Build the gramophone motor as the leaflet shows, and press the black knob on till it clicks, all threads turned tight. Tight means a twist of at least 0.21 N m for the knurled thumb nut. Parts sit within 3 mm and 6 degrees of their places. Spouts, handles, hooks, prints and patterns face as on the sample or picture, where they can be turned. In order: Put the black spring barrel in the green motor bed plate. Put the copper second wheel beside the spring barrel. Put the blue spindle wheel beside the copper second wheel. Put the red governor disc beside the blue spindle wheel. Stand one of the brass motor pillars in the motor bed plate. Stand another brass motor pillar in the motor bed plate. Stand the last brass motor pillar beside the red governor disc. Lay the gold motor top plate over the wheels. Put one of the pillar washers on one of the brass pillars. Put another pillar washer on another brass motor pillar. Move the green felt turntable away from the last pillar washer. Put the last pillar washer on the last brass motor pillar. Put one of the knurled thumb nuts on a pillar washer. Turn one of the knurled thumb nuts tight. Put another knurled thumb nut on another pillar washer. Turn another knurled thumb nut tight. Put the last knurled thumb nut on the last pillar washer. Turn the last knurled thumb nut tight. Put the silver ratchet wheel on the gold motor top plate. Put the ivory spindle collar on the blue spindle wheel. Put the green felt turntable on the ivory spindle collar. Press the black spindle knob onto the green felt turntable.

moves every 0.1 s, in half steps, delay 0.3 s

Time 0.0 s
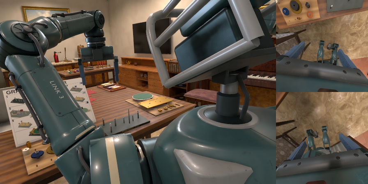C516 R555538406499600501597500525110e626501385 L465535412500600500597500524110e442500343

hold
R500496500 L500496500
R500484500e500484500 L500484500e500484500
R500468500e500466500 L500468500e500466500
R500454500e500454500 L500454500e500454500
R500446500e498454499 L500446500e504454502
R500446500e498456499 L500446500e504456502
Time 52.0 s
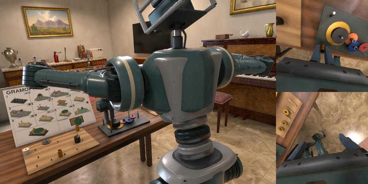C516 R590577508500600500600500495110e655541474 L459602460500600500579500561017e408527409

L499524499e500510503
L500512500
L500502500
hold
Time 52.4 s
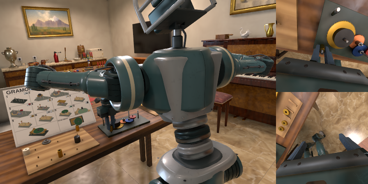C516 R591577508500600500600500495110e655541474 L459610460500600500579500561017e408529411

hold
L500502500500502500510
hold
hold
hold
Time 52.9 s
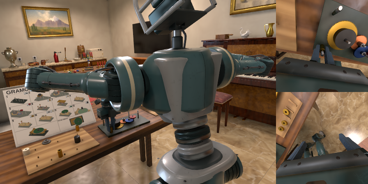C516 R591577508500600500600500495110e655541474 L459610460500600500580500561017e408529411

L500492500
L500478500
L499458499
L496438496
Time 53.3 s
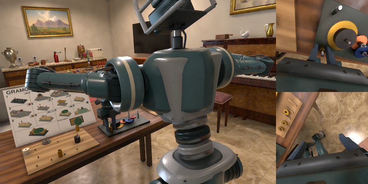C516 R590577508500600500600500495110e655541474 L459610460500600500580500560027e408529411

L481434483500498500505
L460446464500494500500
L440470447500492500500
L430494437499492501500e494512390
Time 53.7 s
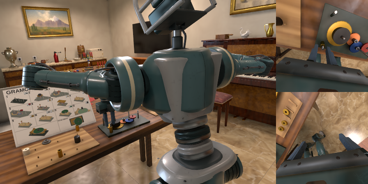C516 R591577508500600500600500495110e655541474 L457599458500600500580500561032e407525405

L426510433499492501500e502520384
L424516432500492500500
L423518431500492500500
L423518431499494501500
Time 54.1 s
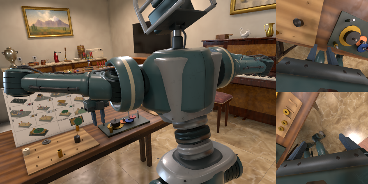C516 R590577508500600500600500495110e655541474 L444596446500600500576500565032e406527382

L424516432499492501500
L424516432499492501500
L427514432499492501500
L432514439499494501500e542528435
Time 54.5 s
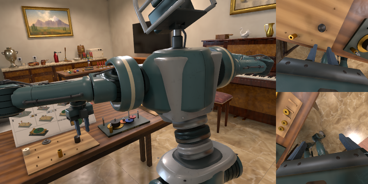C516 R591577508500600500600500495110e655541474 L428600431500600500572499569032e412535358

L445512451499494501500
L460508467
L475504480500498500500
hold
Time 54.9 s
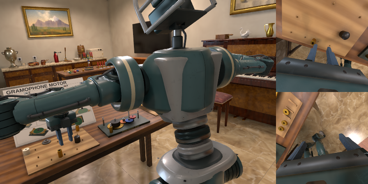C516 R591577508500600500600500495110e655541474 L414603419500600500569500573032e421540344

L499500499
hold
hold
L500508497
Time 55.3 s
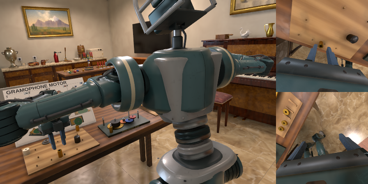C516 R591577508500600500600500495110e655541474 L411603416500600500568500573032e422541342

L500516494
L498524493
L498530496
L500532497
L500530500
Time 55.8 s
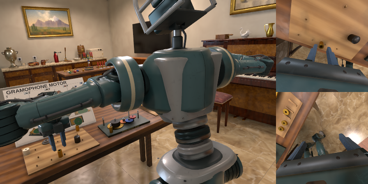C516 R591577508500600500600500495110e655541474 L410606415500600500568500573032e423540342

L500518500
hold
hold
L500500500500500500496
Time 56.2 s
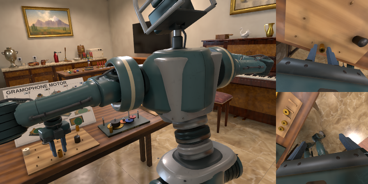C516 R590577508500600500600500495110e655541474 L410612415500600500568500573032e422540343

hold
L500500500500500500496
hold
L500500500500500500496
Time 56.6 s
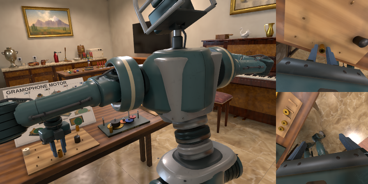C516 R590577508500600500600500495110e655541474 L410612415500600500568500573028e422540343

hold
L501500501500500500496
hold
L500500500500500500496
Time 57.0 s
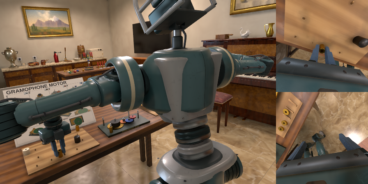C516 R590577508500600500600500495110e655541474 L410612415500600500568500573020e422540342

hold
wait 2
L500486500
L503470505
L516460530500504500500
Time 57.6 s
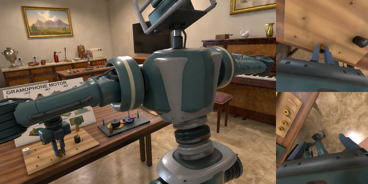C516 R591577508500600500600500495110e655541474 L410612415500600500568500573016e422540343

L530460556500508500500
L541466577500512500500
L547474588500514500500
L549476592500514500500
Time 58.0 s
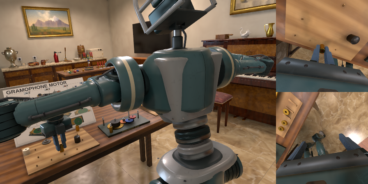C516 R591577508500600500600500495110e655541474 L413605421500600500570500571016e419538347

L548478594500514500500e460464607
L548476594501514499500e469458612
L549476595501514499500
L549476592500514500500
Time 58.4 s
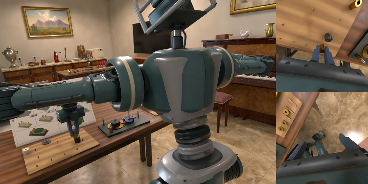C516 R590577508500600500600500495110e655541474 L423599440500600499577501564016e409532367

L549478592500514500500
L550476594501514501500
L549478592503514500500
L546482587501514499500e521478597
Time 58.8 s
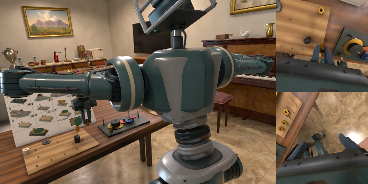C516 R590577508500600500600500495110e655541474 L434594459500600499583501556016e406524392

L541492580500514500500
L525508552
L513522525
L502518504
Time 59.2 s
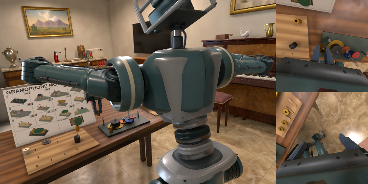C516 R591577508500600500600500495110e655541474 L444591478500600499588501547016e410520413

L500508500
hold
hold
L501506499
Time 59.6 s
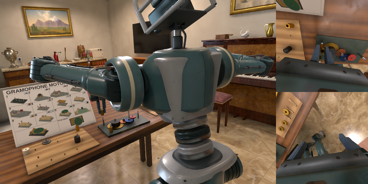C516 R590577508500600500600500495110e655541474 L445594481499600500589501546016e411521416

L501512499
L501514499
L501512499
L501512499
L500514500
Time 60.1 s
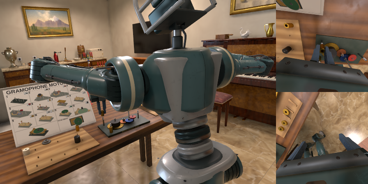C516 R590577508500600500600500495110e655541474 L446596481499600500589501546016e411522417

L500518500
L500520500
L499524499
L499528499
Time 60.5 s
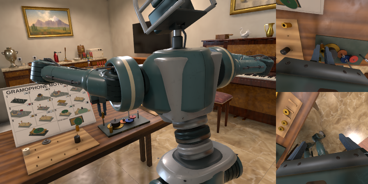C516 R591577508500600500600500495110e655541474 L446599480499600500589501546016e411524417

L500538497
L500554497e502518510
L500548500e503514511
L501522501
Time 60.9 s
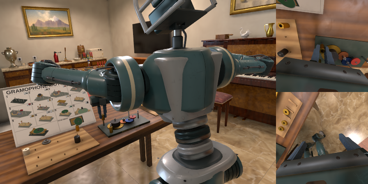C516 R591577508500600500600500495110e655541474 L446602481499600500589501546017e411526418

L500508500
L500502500
hold
hold
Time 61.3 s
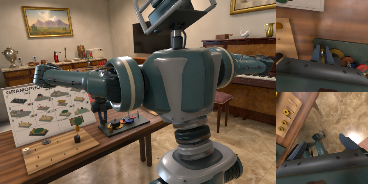C516 R591577508500600500600500495110e655541474 L446610480499600500589501546016e411528420

L500504500
L500508500
L500508500
hold
hold
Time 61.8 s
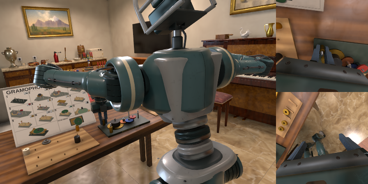C516 R590577508500600500600500495110e655541474 L446611480499600500589501546016e411529420

L500502500500500500511
hold
hold
hold
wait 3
